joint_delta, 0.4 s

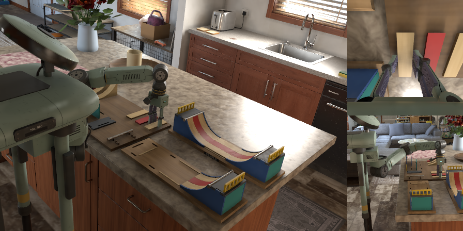R joints -51 107 76 100 71 100 133, 707 -13 37, 0 0 -100, 10 100 0, 37. Torso joints 609. Base. Camera -447 -928 837, 73 51 -46, 62 -78 10

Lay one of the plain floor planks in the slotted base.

R500500500500500500500463 B500500500
